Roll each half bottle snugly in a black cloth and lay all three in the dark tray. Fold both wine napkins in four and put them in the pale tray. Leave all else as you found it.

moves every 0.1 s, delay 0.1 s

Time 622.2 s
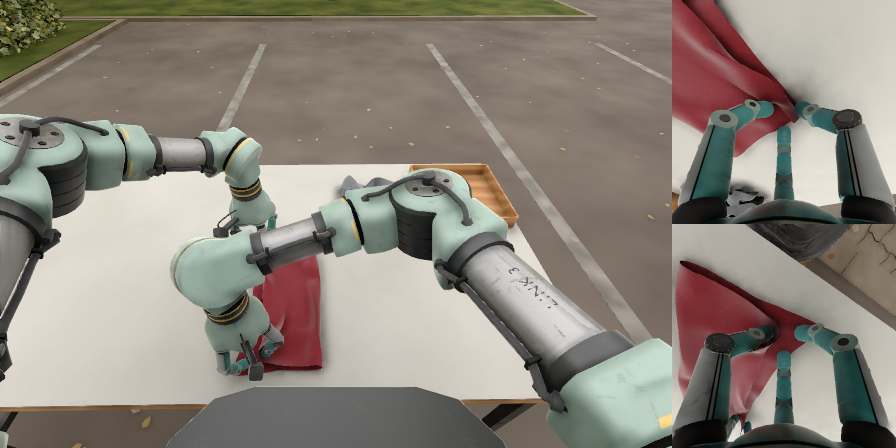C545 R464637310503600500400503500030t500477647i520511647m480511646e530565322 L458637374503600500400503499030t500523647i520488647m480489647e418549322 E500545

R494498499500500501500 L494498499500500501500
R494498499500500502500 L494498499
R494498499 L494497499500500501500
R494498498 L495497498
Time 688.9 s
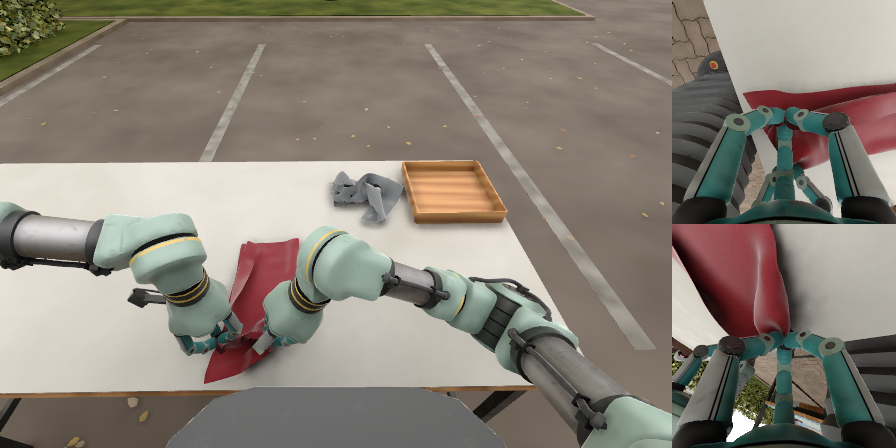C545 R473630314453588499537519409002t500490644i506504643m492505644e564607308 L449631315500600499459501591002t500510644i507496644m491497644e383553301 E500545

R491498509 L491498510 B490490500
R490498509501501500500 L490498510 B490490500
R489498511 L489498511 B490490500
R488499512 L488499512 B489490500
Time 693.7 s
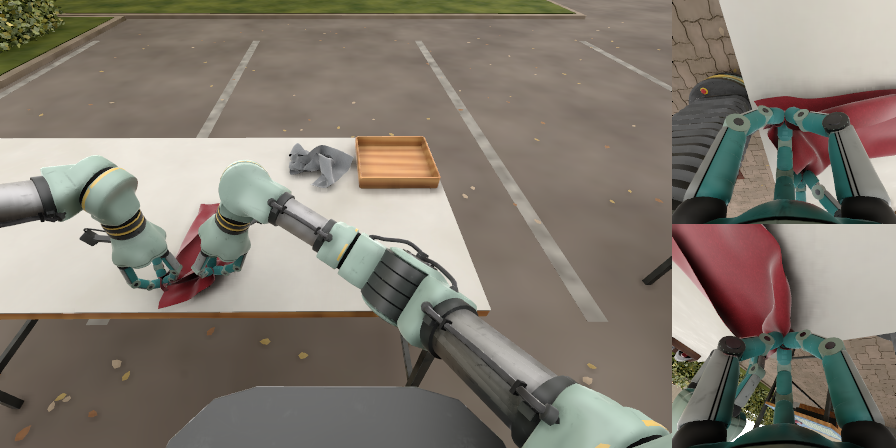C545 R439629349453588500536519409002t500490644i506504643m492505644e525591312 L413633344500600500460500592002t500510644i507496644m491497644e374551290 E500545

R501494498 L499508488
R501495498 L500508491
Rt500509496 L500507493
R501497498 L500505495
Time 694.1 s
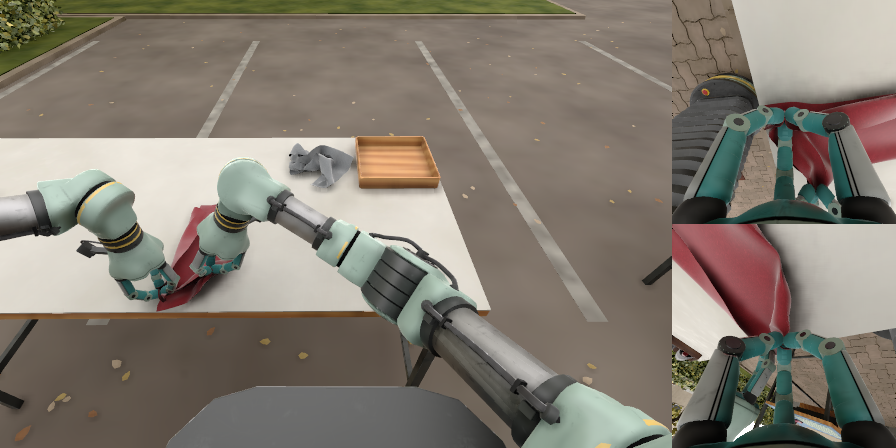C545 R439627349453588500536519409002t500490644i506504643m492505644e525590312 L413637341500600500460500592002t500510644i506496644m491497644e373552288 E500545

hold
Ri489493493m513492492 L501500498
hold
Rm514491491 L501499499
hold
Rt500509495
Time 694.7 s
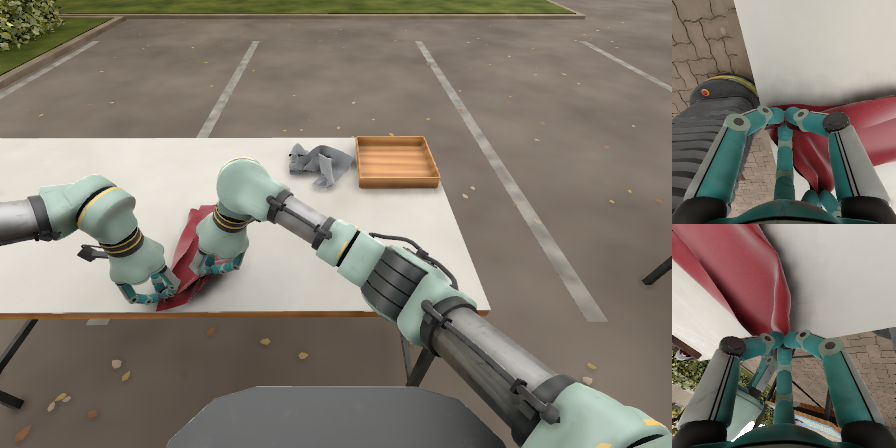C545 R439627349453588500536519409002t500491644i507504644m492506645e525590312 L413638341500600500460500592002t500510644i506496644m491497644e373553288 E500545

hold
hold
R502498499
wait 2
Lt500493496i490506493m511505493
Lt500505500i502499499m500498499
Lt500517502i516491502m486490502
Lt500521503i521488503m482488503
Li519489503m481488503
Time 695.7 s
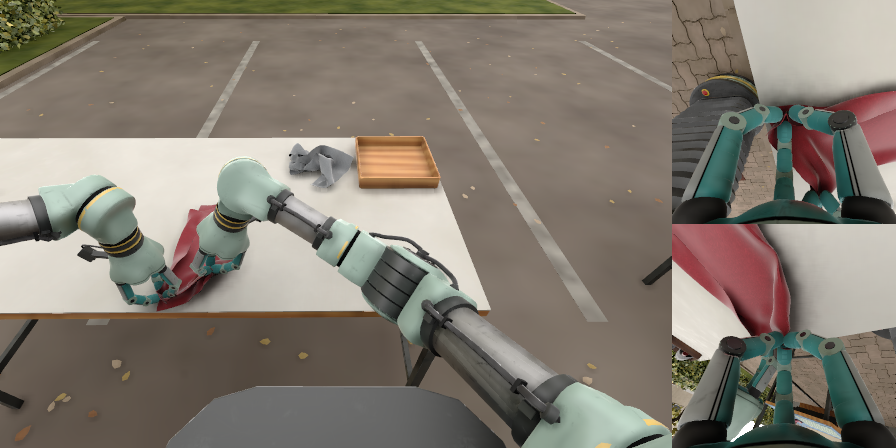C545 R439627349453588500536519409002t500491644i507504644m492505645e525590312 L412638340500600500460500591027t500524646i518490645m482490645e373553288 E500545

R501498498 Li510494501m490494501
Lm497498500
hold
hold
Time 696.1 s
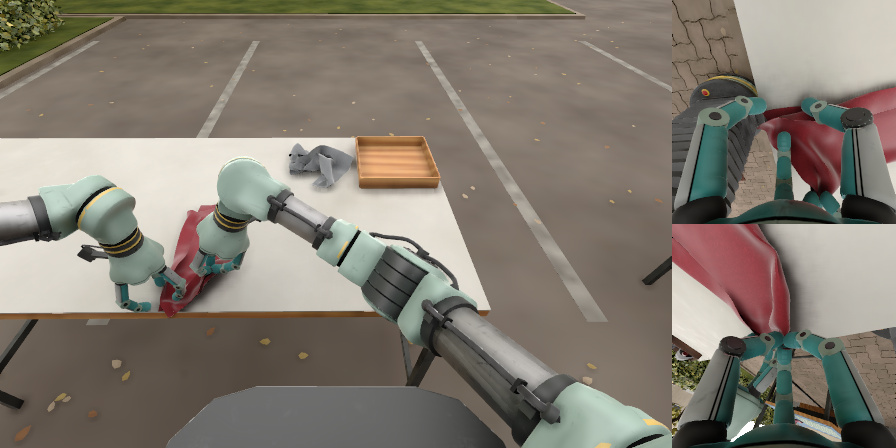C545 R439627349453588500536519409002t500491644i507504644m492505645e525590312 L412638340500600500460500592047t500532647i527484646m472484647e373553288 E500545

hold
hold
hold
Le499506499
Le498515496
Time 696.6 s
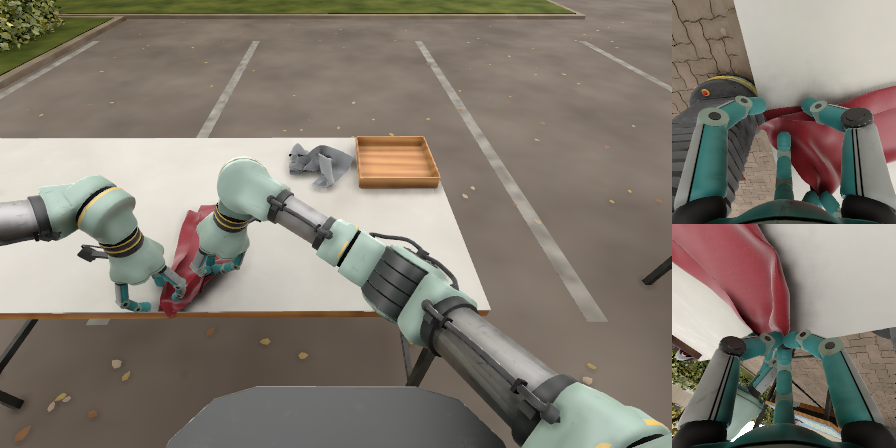C545 R439627349453588500536519409002t500491644i507504644m492505645e525590312 L412638341500600500460500592047t500532647i528484646m472484647e373553288 E500545

Le498522495
Le499523496
Le499523495
Le500523496
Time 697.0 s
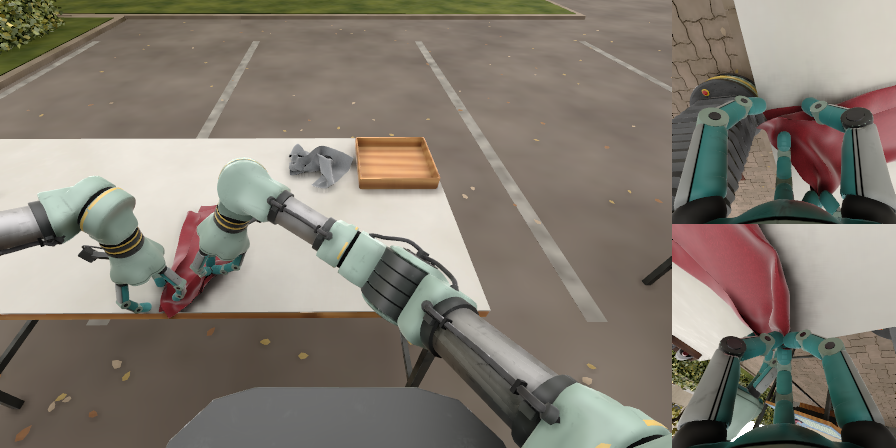C545 R439627349453588500536519409002t500491644i507504644m492505645e525590312 L412638341500600500460500592047t500532647i528484646m472484646e372561286 E500545

Le501523496
Le502522497
Le502522496
Le503521497
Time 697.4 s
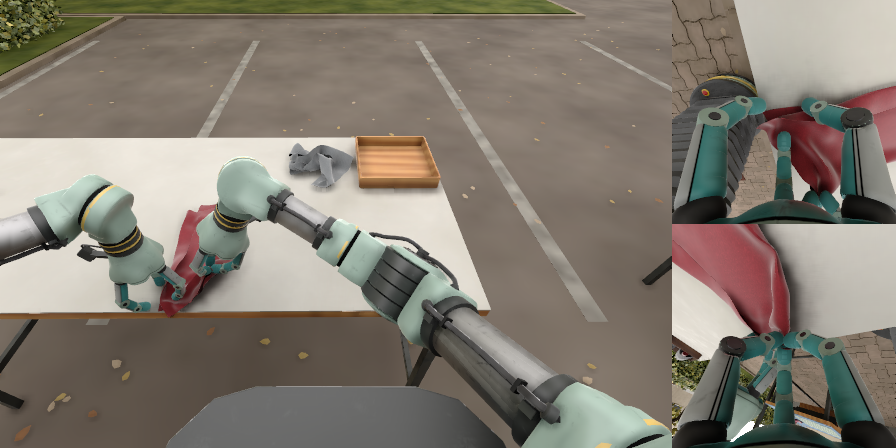C545 R439627349453588500536519409002t500491644i507504644m492505645e525590312 L412638341500600500460500592047t500532647i528484646m472484646e372569284 E500545

Le504523497
Le505523497
Le506524497
Le506523497
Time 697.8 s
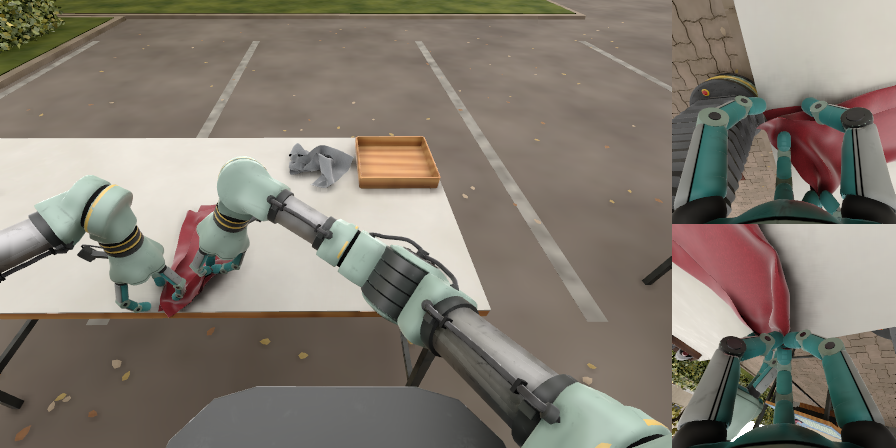C545 R439627349453588500536519409002t500491644i507504644m492505645e525590312 L412638340500600500460500591047t500532647i528484646m472484646e373577282 E500545

Le507523498
L501497499e507520499
L501493499500498500500e503508500
L501489499500496500500e500497502
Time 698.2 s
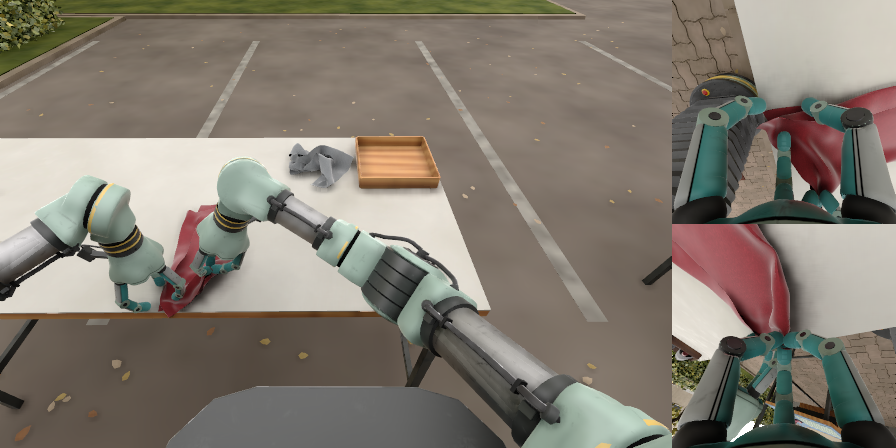C545 R439627349453588500536519409002t500491644i507504644m492505645e525590312 L413637340500600500459500591047t500532647i528484646m472484646e375583281 E500545

L500484498501494500500e498492502
L501482497502492499500
L501484496504490496500
L501488495507489493500
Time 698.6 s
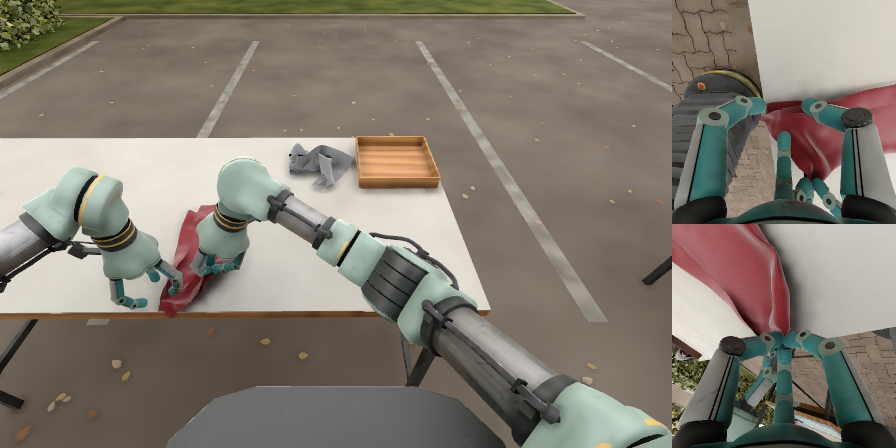C545 R439627349453588500536519409002t500491644i507504644m492505645e525590312 L412632340502600502451499587047t500532647i528484646m472484646e373581280 E500545

L500492493510488491500
L501494491512488490500
L502495489513488489500
L503495489514488489500
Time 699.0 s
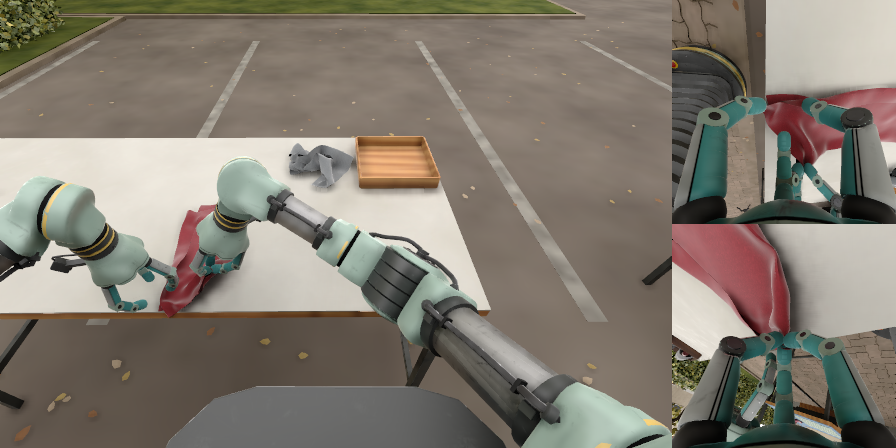C545 R439627349453588500536519409002t500491644i507504644m492505645e525590312 L413630338512598517438494578047t500532647i528484646m473484646e369584269 E500545

L503496489514488489500
L503496490513488489500
L504497491513488489500
L505498493513488489500
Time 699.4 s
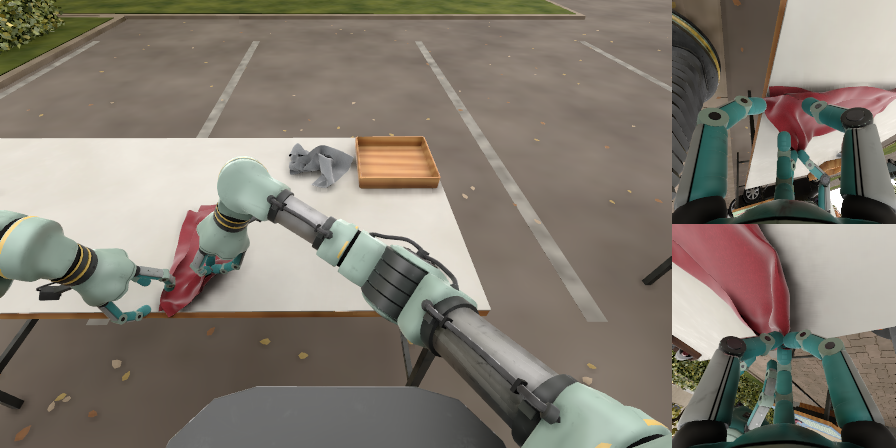C545 R439627349453588500536519409002t500491644i507504644m492505645e525590313 L414629335522591536425492566047t500532647i528484646m473484646e365585255 E500545

L506499494513487489500e501515467
L507500497512487489500
L510502498512487489500
L512504499512487489500
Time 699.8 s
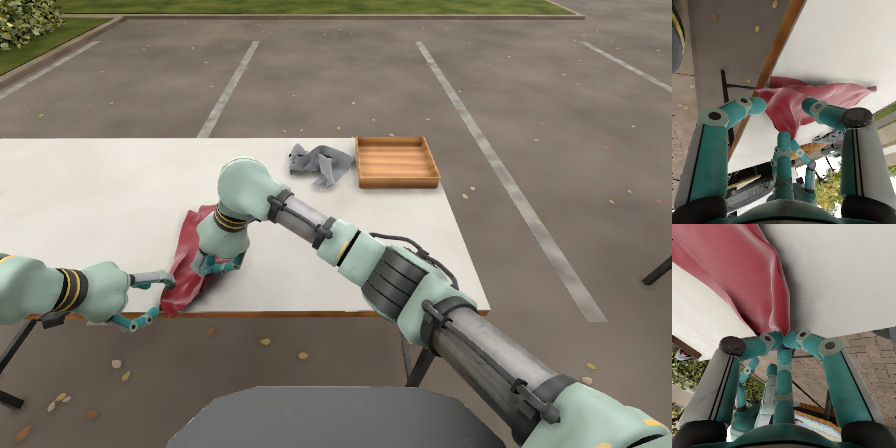C545 R439627349453588500536519409002t500491644i507504644m492505645e525590313 L416629335527580553415494552047t500532647i528484646m473484646e366592244 E500545

L514506500512486489500
L513506501511487490500
L512507501508490492500
L510507501506493495500
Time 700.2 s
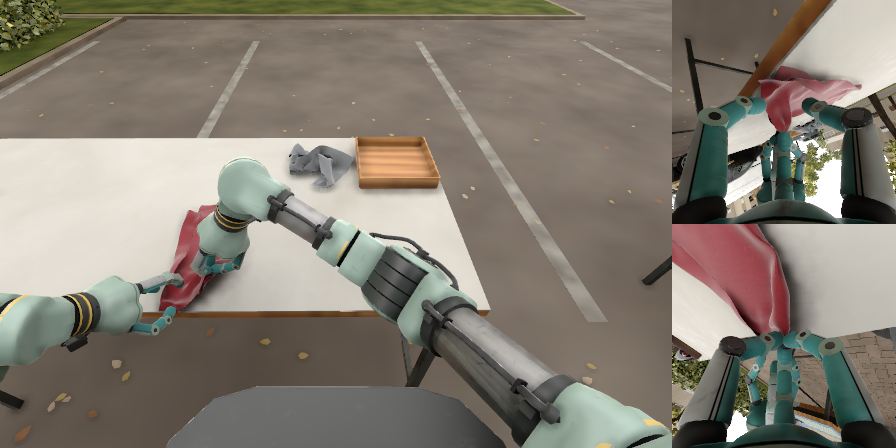C545 R439627349453588500536519409002t500491644i507504644m492505645e525590313 L421631336527569567407499537047t500532647i528484646m473484646e373605235 E500545

L509508500
L507506500
L504503500
hold
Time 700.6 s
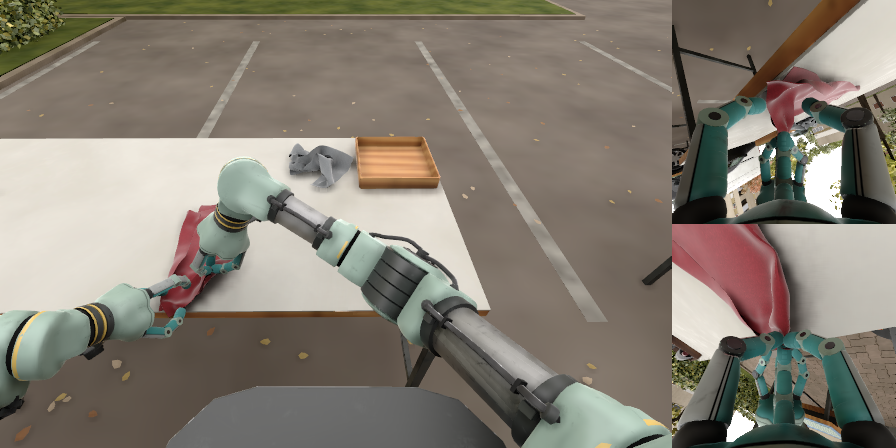C545 R439627349453588500536519409002t500491644i507504644m492505645e525590313 L423634336526566570406500534047t500532647i528484646m473484646e377610234 E500545

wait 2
R502497497500500501500
R502495496500500502500
R502493494500500503500
R502492493500500504500
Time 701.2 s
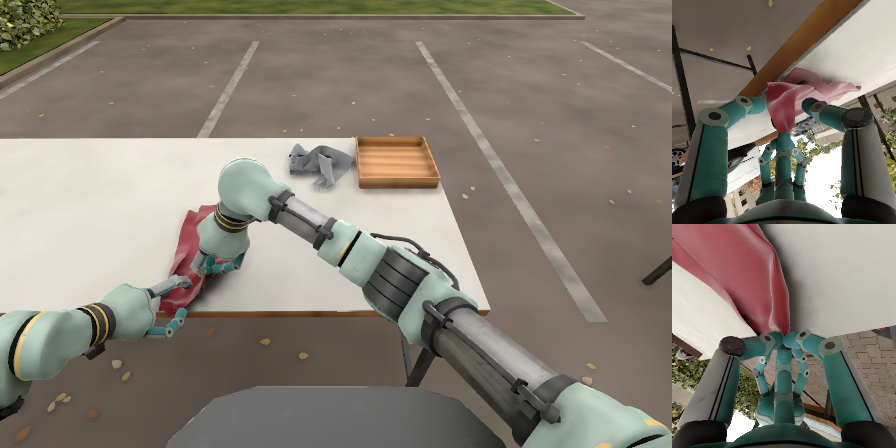C545 R439626349452588500536520409002t500491644i507504644m492505645e526591313 L423634336526567570406500534047t500532647i528484646m473484646e377610234 E500545

R502490492500500504500
R502489491500500505500
R502489490500500505500
R503490491500500505500
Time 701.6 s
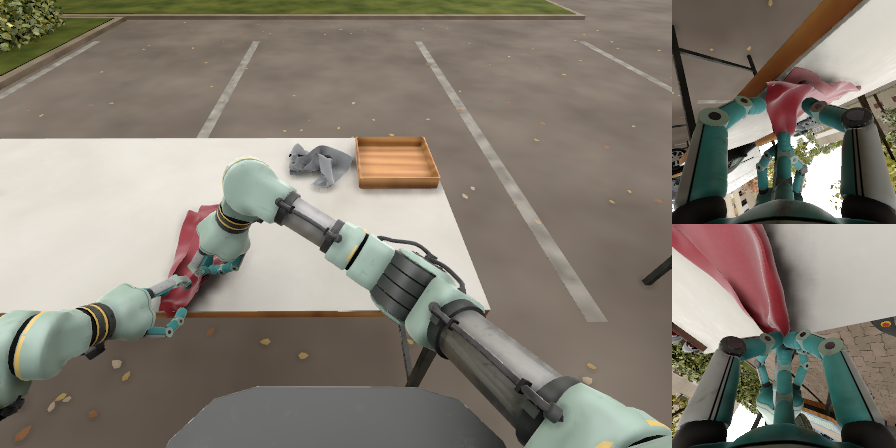C545 R439623346447585500534522409002t500491644i507504644m492505645e530593313 L423634336526567570406500534047t500532647i528484646m473484646e377610234 E500545

R502492493
R501493495500500502500
R501496496
hold
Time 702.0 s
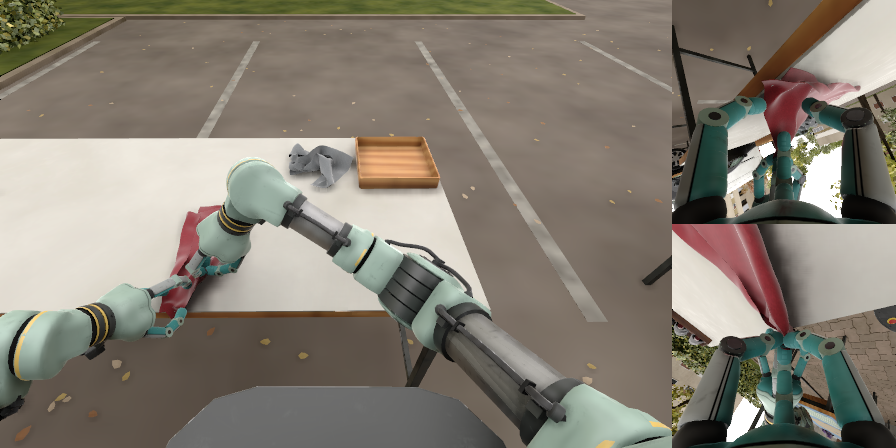C545 R439621344444583500533523409002t500491644i507504644m492505645e531595313 L423634336526567570406500534047t500532647i528484646m473484646e377610234 E500545

hold
hold
L501499497
L500499495
L499499492
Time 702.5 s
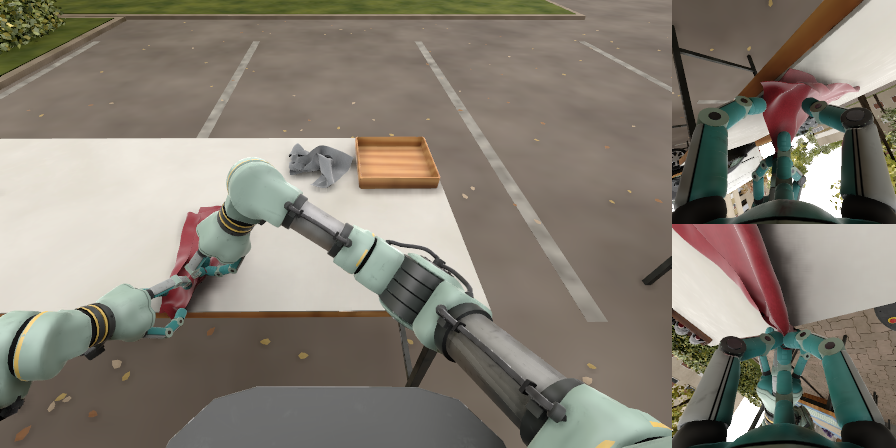C545 R439621344444583500533523409002t500491644i507504644m492505645e531595313 L423634336526567570406500534047t500532647i528484646m473484646e377610233 E500545

L499500491
L499501491500500501500
L498502492
L497503495
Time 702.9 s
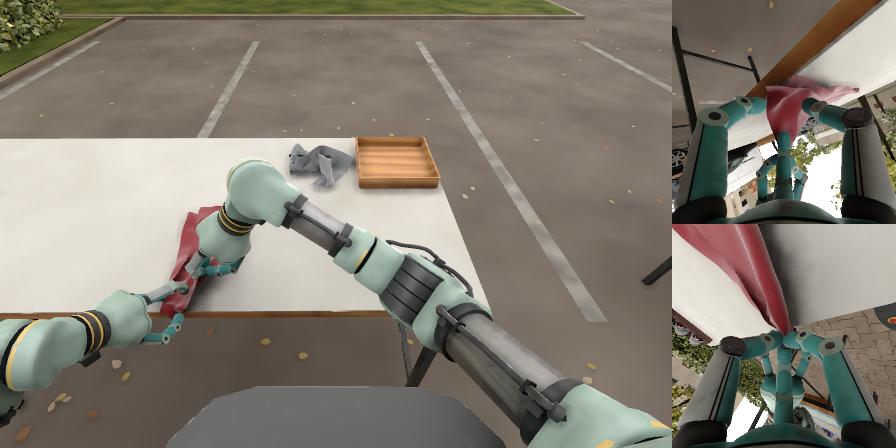C545 R439621344444583500533523409002t500491644i507504644m492505645e531595313 L422635333525567570406500534047t500532647i528484646m473484646e377610230 E500545

L497505498
R501498499 L497508500
L498509501
L499508501
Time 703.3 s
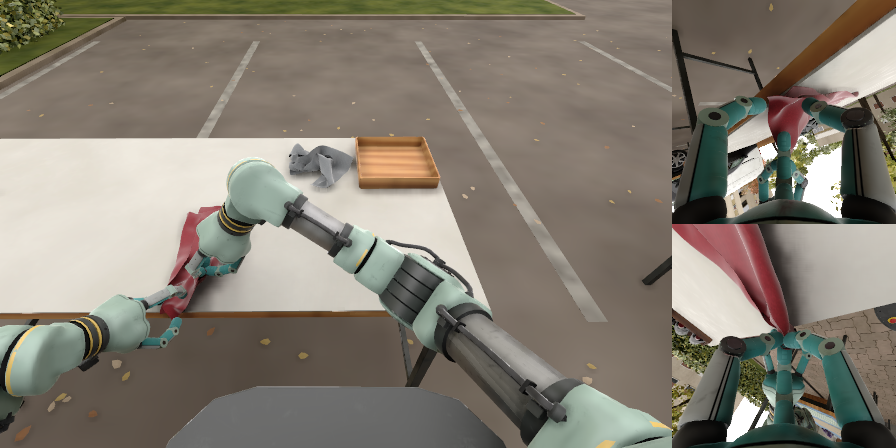C545 R439621344444583500533523409002t500491644i507504644m492505645e531595313 L421638333525567570406500534047t500532647i528484646m473484646e377610228 E500545

L500506501
L500505500
L501503500e499500502
hold
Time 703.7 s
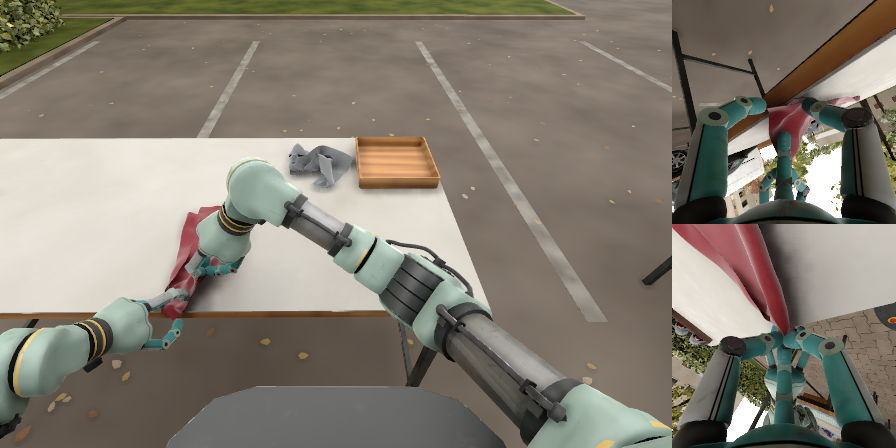C545 R439621344444583500533523409002t500491644i507504644m492505645e531595313 L420640333525567570406500534047t500532647i528484646m473484646e378611228 E500545

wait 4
L501500498
Lt500501499
L502500497
L502500496
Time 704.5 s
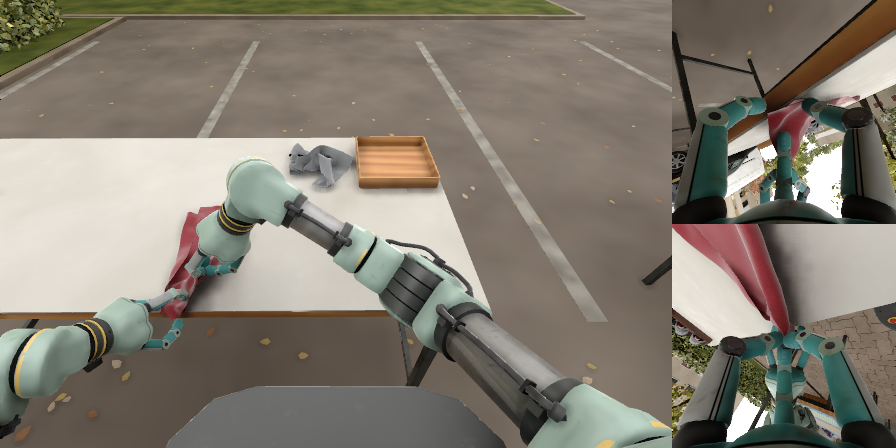C545 R439621344444583500533523409002t500491644i507504644m492505645e531594313 L420640333525566570406499535048t500532646i528484646m473484646e378611228 E500545

L503500495
L503500494
L503500494t500499501
L503500494499500499500t500500501i499501500m501501500
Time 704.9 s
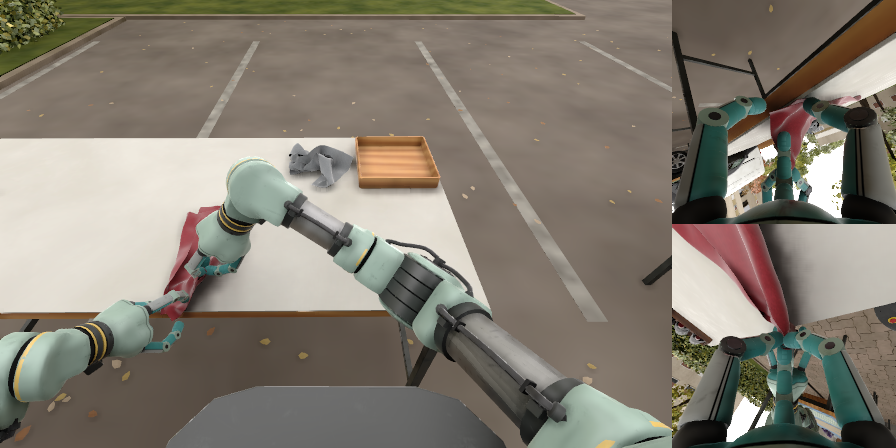C545 R439621344444583500533523409002t500491644i507504644m492505645e531594313 L421640332525566570406499535048t500533646i528484646m473484646e378611227 E500545

L503500494t500496499i493504498m507504498
L503500493t500491497i488507496m512507496
L503500494
L503500495t500501501i505497502m495497502
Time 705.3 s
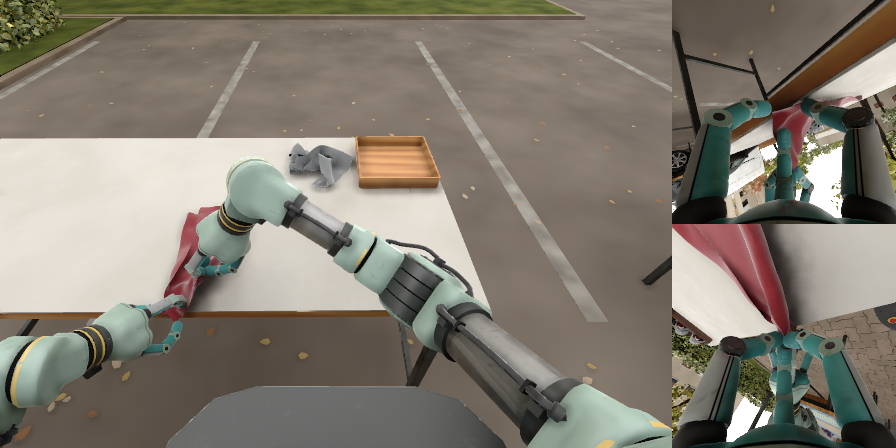C545 R439621344444583500533523409002t500491644i506504644m492505645e531594313 L421640330526567570406500535029t500527644i518490643m482490643e378611225 E500545

L502499496499500500500t500506502
Lt500507503
L501500498t500507503
Lm498499500
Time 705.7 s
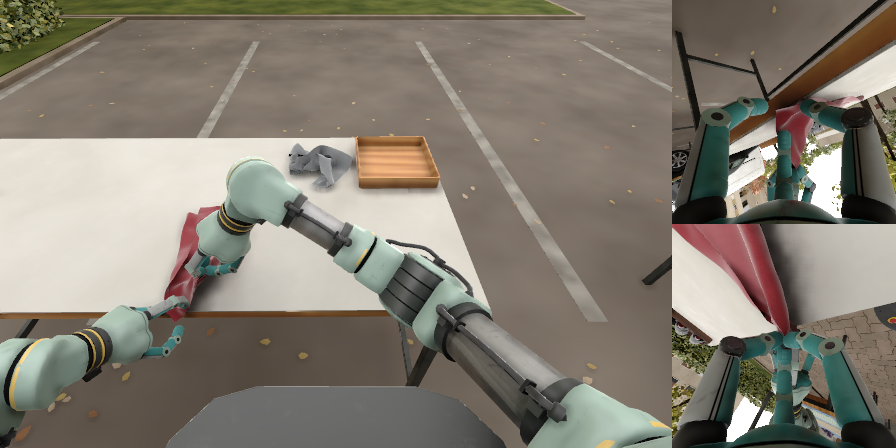C545 R439621344444583500533523409002t500491644i507504644m492505645e531594313 L422640330526567570406500535044t500530646i526485647m474485647e378611225 E500545

hold
Lt500505501
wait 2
L499500500t500505501
L498498500
L497497500t500505501
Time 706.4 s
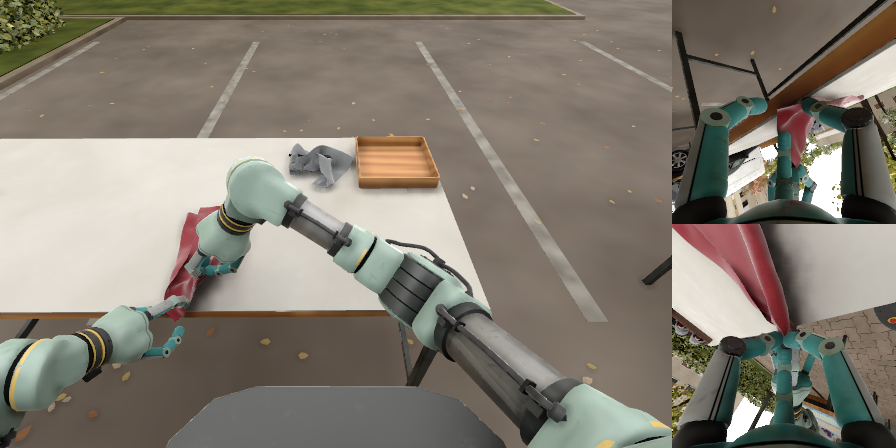C545 R439621344444583500533523409002t500491644i507504644m492505645e531594313 L422640330526567570406500535047t500533647i527485647m473484647e378611225 E500545

L496496501
L497495504
L497495506t500498499
L498497508t500496499
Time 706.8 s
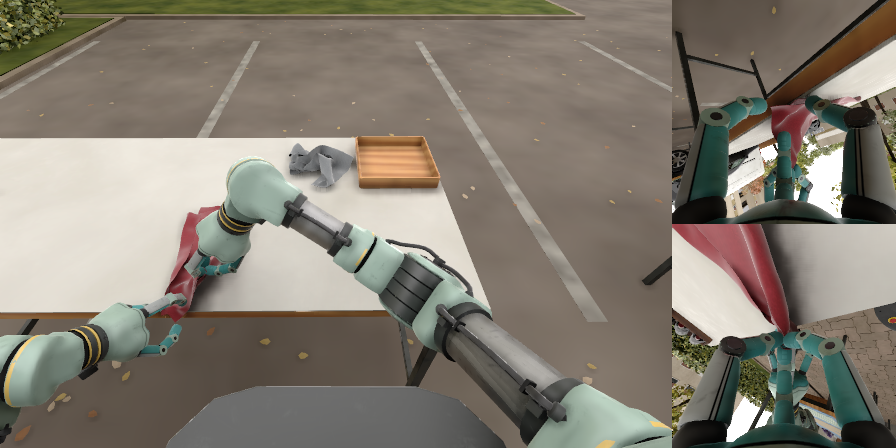C545 R439621344444583500533523409002t500491644i507504644m492505645e531594313 L420639331526567569406500535049t500536648i527485647m473484647e377610226 E500545

L499498509
L502500508
L505501505
L507501502
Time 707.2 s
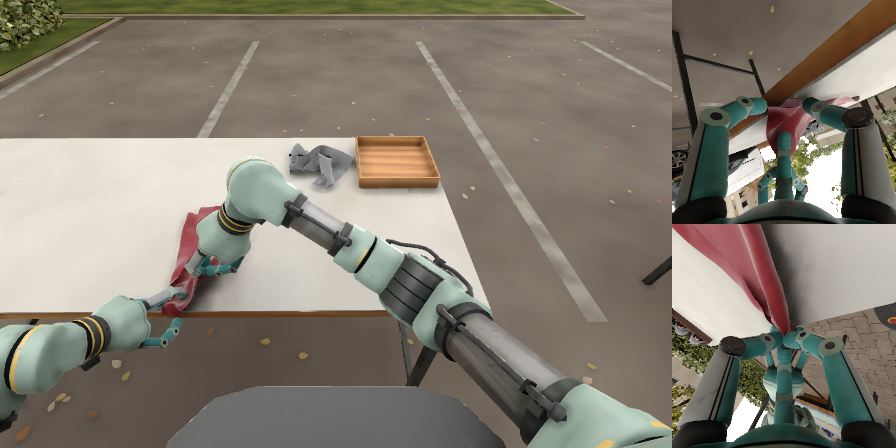C545 R439621344444583500533523409002t500491644i507504644m492505645e531594313 L421639334526567569406500535047t500532647i527485647m473484647e377611229 E500545

L507500500500499500500
L507499499
hold
L503498499
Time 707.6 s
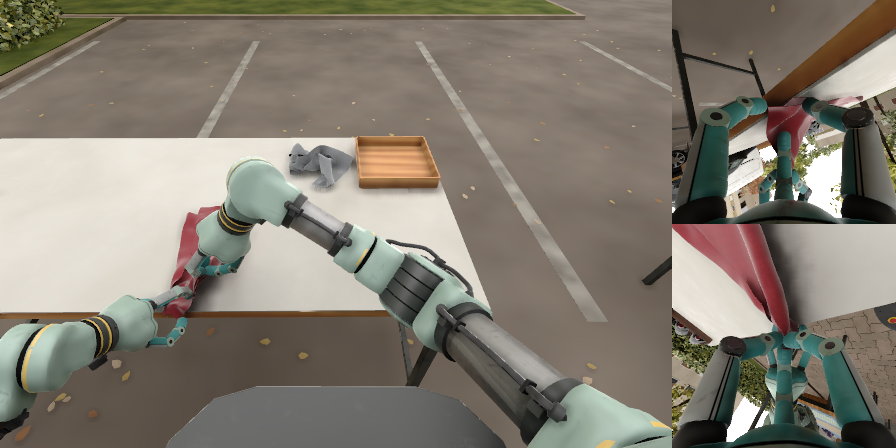C545 R439621344444583500533523409002t500491644i507504644m492505645e531594313 L422640334525567569406500534047t500532647i527485647m473484647e379612230 E500545

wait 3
L501499499
L501500499
hold
L501501499
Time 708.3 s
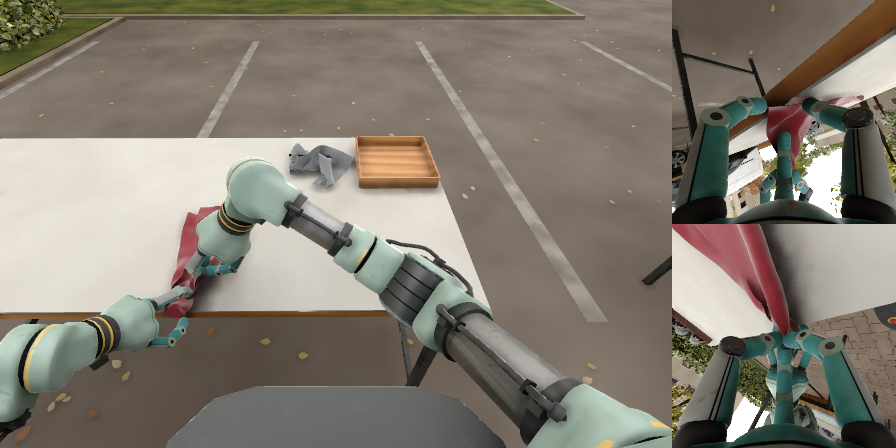C545 R439621344444583500533523409002t500491644i507504644m492505645e531594313 L423640334525567570406500534047t500532647i527485647m473484647e379612230 E500545

L501501498
L502501497
L502500495t500499500
L502500494t500499500
L502500494
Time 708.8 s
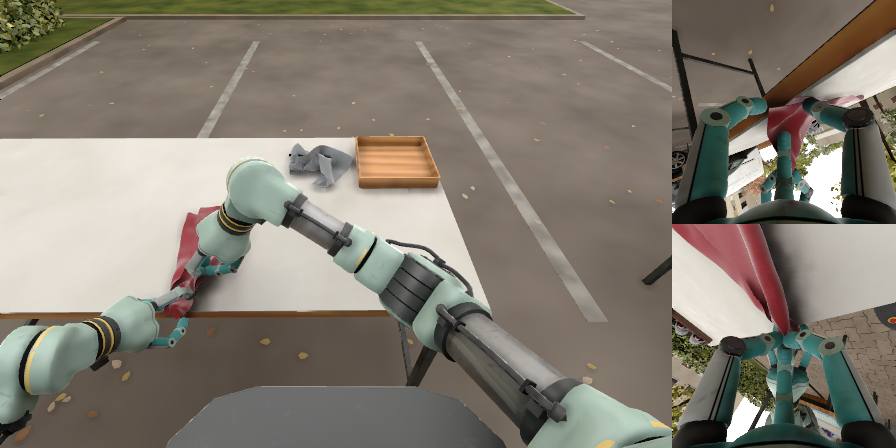C545 R439621344444583500533523409002t500491644i507504644m492505645e531594313 L423640333525567570406500534047t500532647i527485647m473484647e379613229 E500545

L501500495
L502500495
L502501494
L502500494
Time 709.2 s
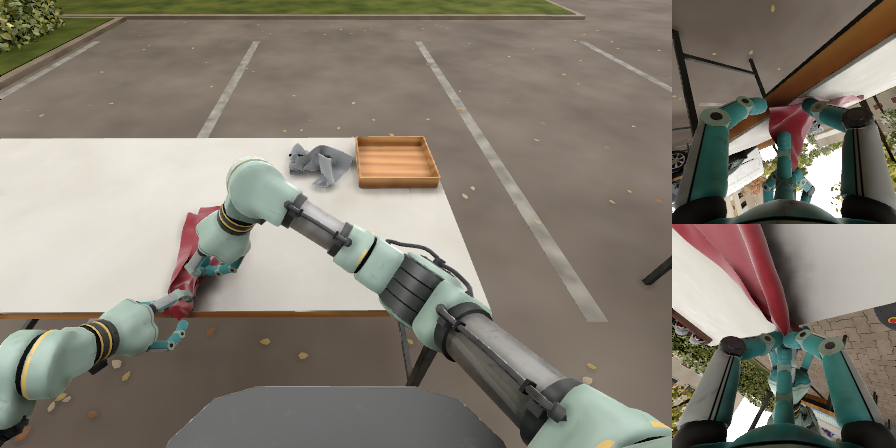C545 R439621344444583500533523409002t500491644i507504644m492505645e531594313 L423640332525567570406500534047t500532647i527485647m473484647e379612228 E500545

L502500494
L501500494
L501500495
L501501495
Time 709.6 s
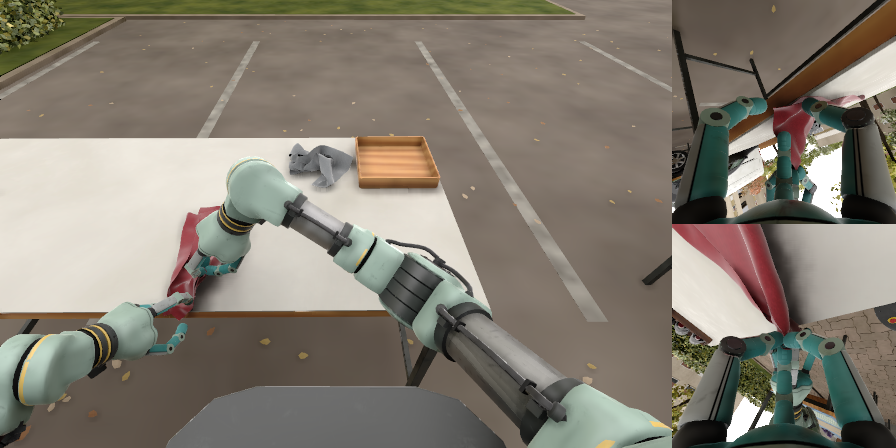C545 R439621344444583500533523409002t500491644i506504644m492505645e531594313 L423640331525567570406500534047t500532647i527485647m473484647e379612226 E500545

hold
hold
hold
L501499499
R501499500 L500498499499500499500
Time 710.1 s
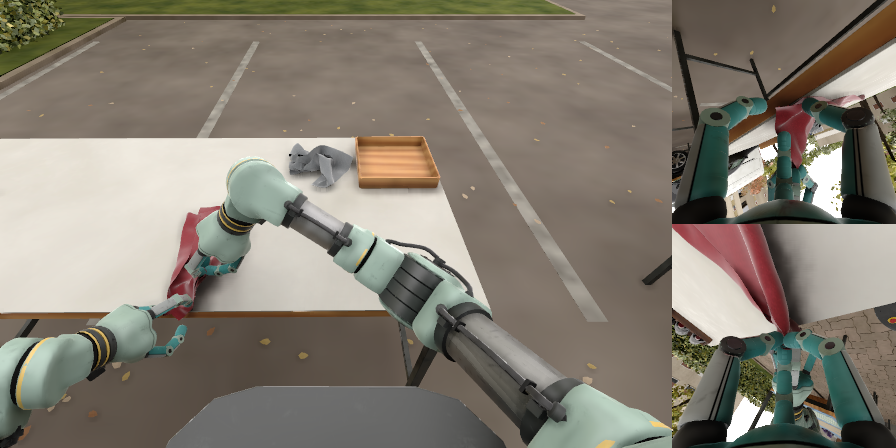C545 R439621344444583500533523409002t500491644i506504644m492505645e531594313 L423640330525567570406500534047t500532647i527485647m473484647e379612226 E500545

R500500500 L500496499
R500500501 L500494499
R500500501 L501491500
R500501501 L503490500
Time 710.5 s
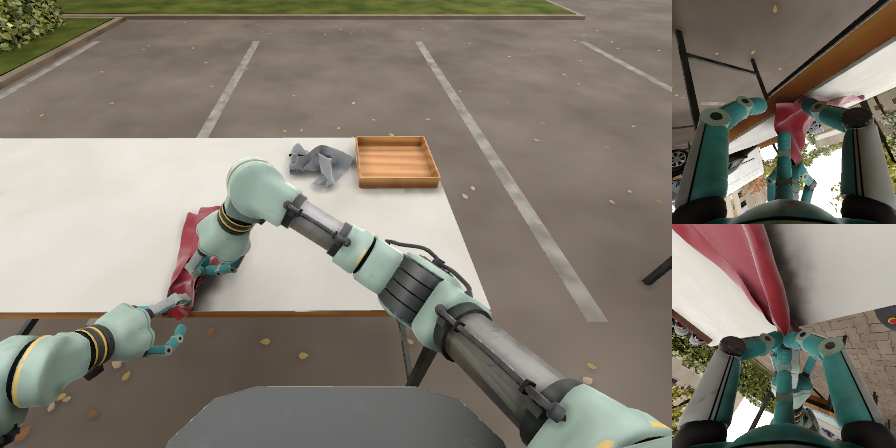C545 R439621345444583500533523409002t500491644i506504644m492505645e531594313 L423639330526567569406501534046t500531647i527485647m473484647e378611227 E500545

R500501501 L506490500
R499502501 L508492499
R499502502 L510494500
R499502502 L510497500
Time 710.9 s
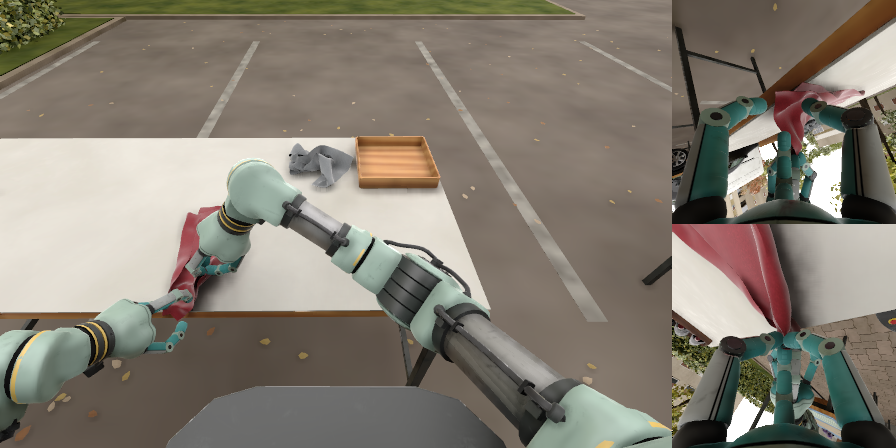C545 R438623345444583500533523409002t500491644i506504644m492505645e530594312 L425636330526567569406501534046t500531647i527485647m473484647e378612229 E500545

R499502502 L511499500
R499503502 L511501499500501500500
R499503502 L509502500
R499502502 L505503500
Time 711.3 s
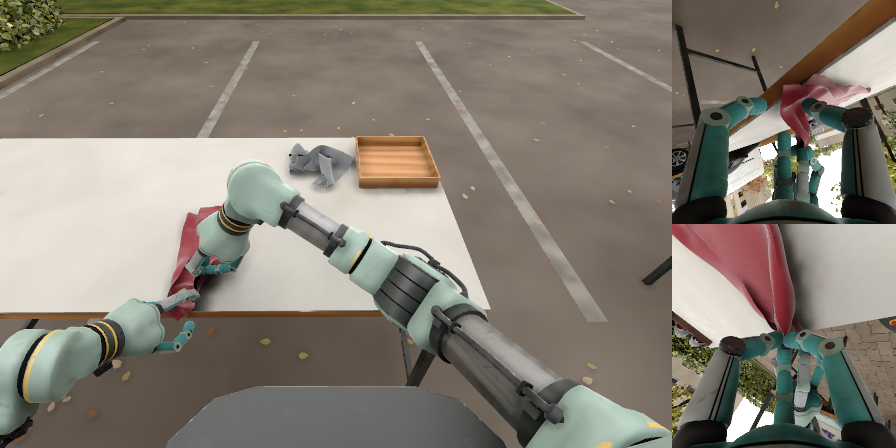C545 R438624347444583500533523409002t500491644i506504644m492505645e529594312 L429637330526567569406501535046t500531647i527485647m473484647e380614230 E500545

R499501501 L503504499
R500501501 L501505499
R500500500 L501504499
L501503499
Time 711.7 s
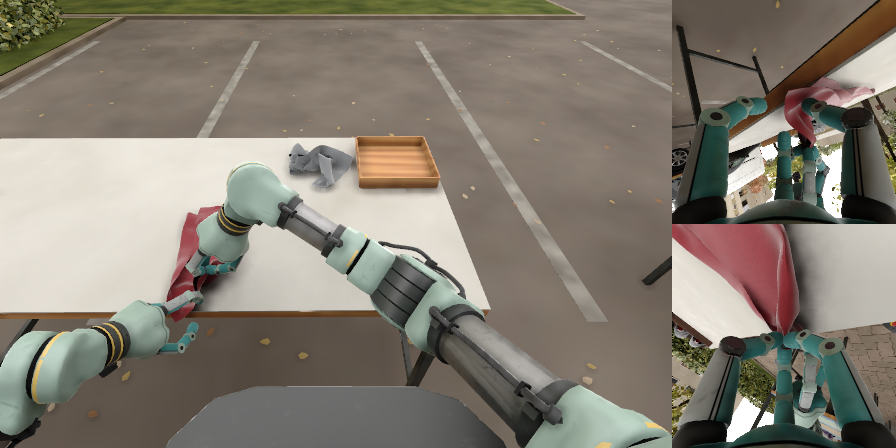C545 R437625347444583500533523409002t500491644i506504644m492505645e528594312 L429639331526567569406501535046t500531647i527485647m473484647e381615230 E500545

R500499499
L501500499
hold
L501499499
hold
